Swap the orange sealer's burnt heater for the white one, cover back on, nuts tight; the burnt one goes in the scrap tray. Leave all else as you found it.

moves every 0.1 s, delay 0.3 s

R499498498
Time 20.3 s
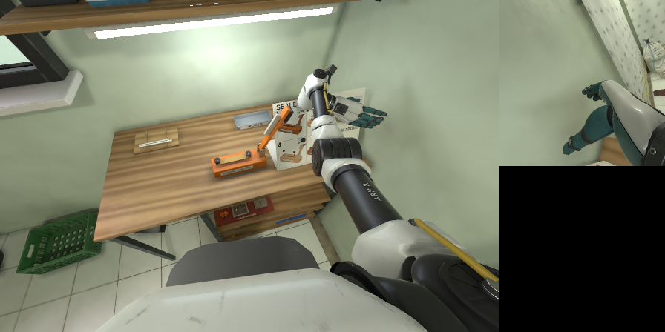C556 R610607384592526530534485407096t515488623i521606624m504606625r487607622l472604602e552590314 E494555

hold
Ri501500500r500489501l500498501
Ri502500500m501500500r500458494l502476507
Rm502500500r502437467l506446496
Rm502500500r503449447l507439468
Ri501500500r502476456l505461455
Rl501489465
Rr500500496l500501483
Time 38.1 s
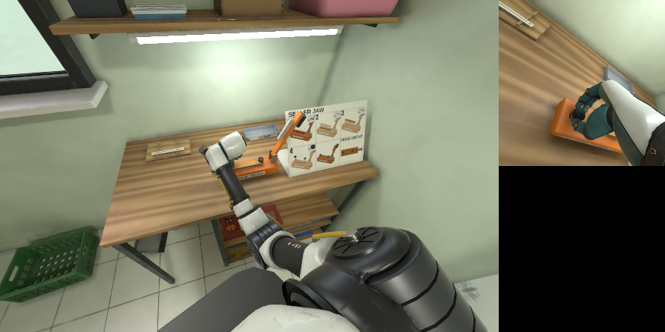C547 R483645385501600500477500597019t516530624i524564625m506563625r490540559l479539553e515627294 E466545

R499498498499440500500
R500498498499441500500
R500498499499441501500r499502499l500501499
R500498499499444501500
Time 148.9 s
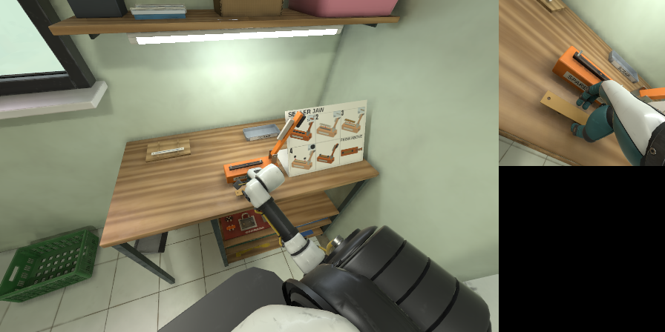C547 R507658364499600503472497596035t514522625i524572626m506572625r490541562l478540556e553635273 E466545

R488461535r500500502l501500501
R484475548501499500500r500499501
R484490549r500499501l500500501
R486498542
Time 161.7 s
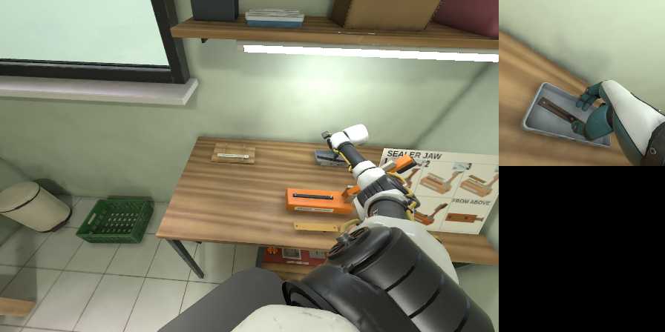C547 R610651413508600501527496596027t515526625i524567625m506568625r490541564l478539557e586595309 E466545

R437494496501498501500r500499501
R437496496500498501500
R437496497500497501500
R436497497500497501500
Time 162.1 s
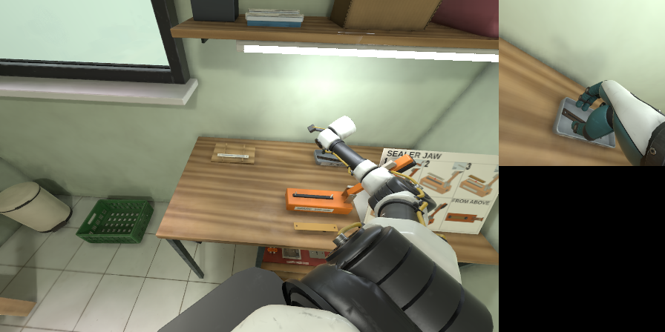C547 R590644412507600503525496597027t515526625i524567625m506568625r490541565l478539559e591593306 E466545

R436499498500497501500
R437500500500497501500
R437501501500497501500
R438502501501496501500
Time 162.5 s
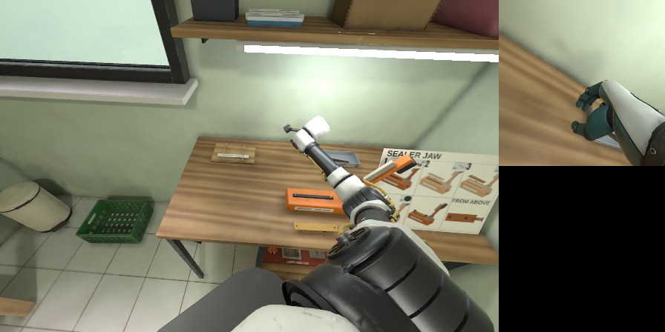C547 R564643411506600503522496597027t515526625i524567625m506568625r490540566l478539559e579605307 E466545

R437503501501496501500
R439502501500497501500
R438502501500497501500
R437502501500496501500
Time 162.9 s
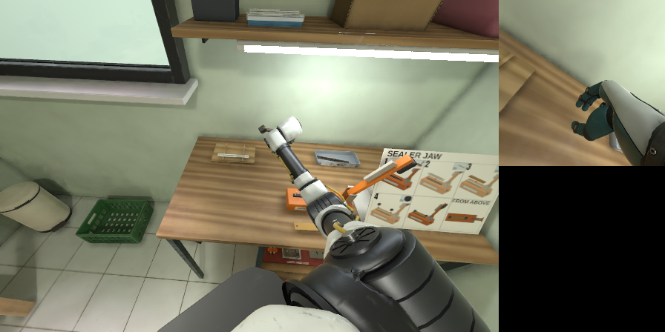C547 R539644412504600504517495598027t515526625i524567625m506568625r490540566l478539559e558615310 E466545

R437502501501496501500
R439501501501497501500
R441502501501497502500
R446502501500497501500
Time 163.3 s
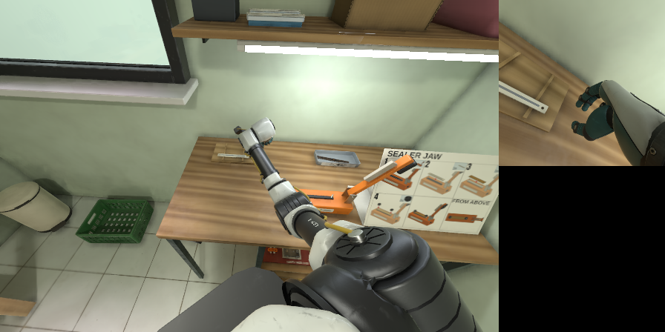C547 R513646413503600504512496599027t515526625i524567625m506568625r490540566l478539559e535618312 E466545

R455501500500497501500
R466500499
R479499499501499501500
R491499499
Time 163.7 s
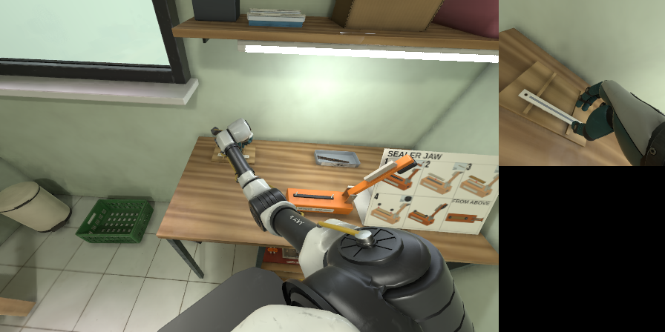C547 R490647414501600504508496600027t515526625i524567625m506568625r490540566l478539559e516614312 E466545

R498498499
hold
hold
hold
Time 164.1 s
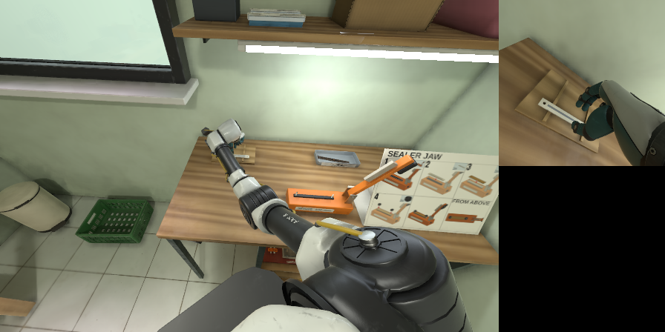C547 R483648414500600504507495600027t515526625i524567625m506568625r490540566l478539559e510611313 E466545

hold
R501498499
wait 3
R500505499
R500512499
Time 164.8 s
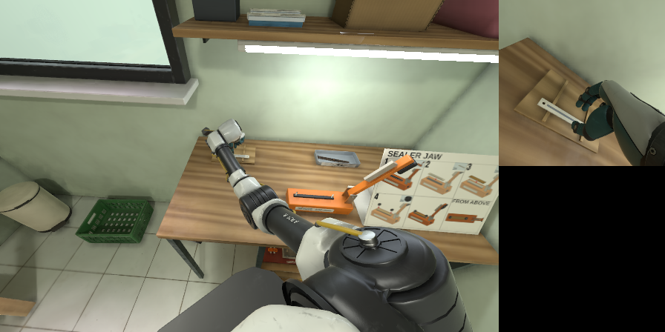C547 R483648414500600505507495600027t515526625i524567625m506568625r490540566l478539559e510611313 E466545

R500518499
R499519499
R499516498
R500511498
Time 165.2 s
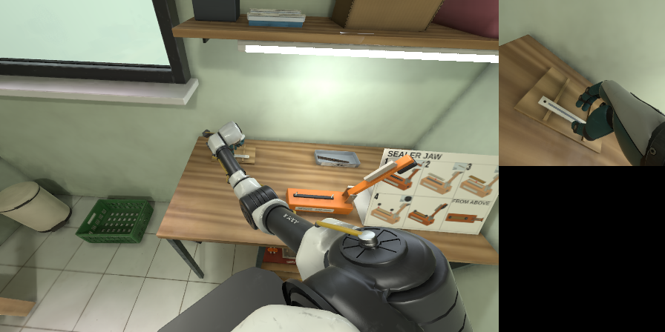C547 R483652414500600504507496600027t515526625i524567625m506568625r490540566l478539559e510611312 E466545

R500504499
hold
R500498499
hold
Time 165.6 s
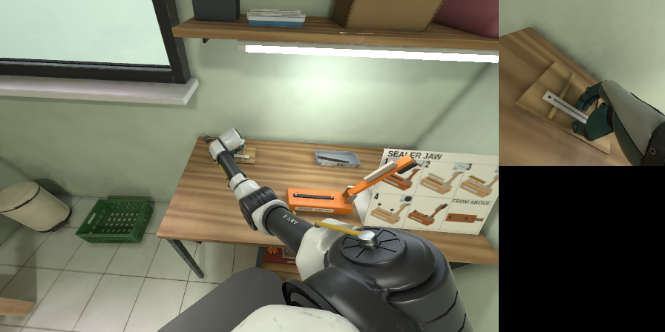C547 R483658414500600504507496600027t515526625i524567625m506568625r490540566l478539559e510612312 E466545

Rt500506500i500496501m500495500
hold
Rt500506500i500495500m500495500
Rt500503499m500498499
Rt501507498i499495499m500496499r500501498l501500499
Rt501511497i499494498m500495498r500500497l501500497
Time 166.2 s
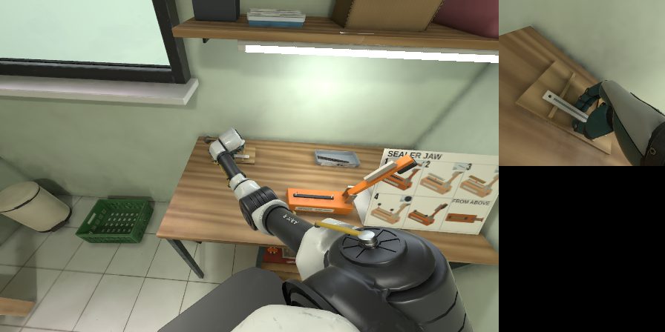C547 R483658414500600505507495600020t515529625i524565626m506564625r490540566l478539559e510612312 E466545

Rt501510497r500500497
Rr500500497l501500497
Rr500500497l500500498
Rr500500497l500500498
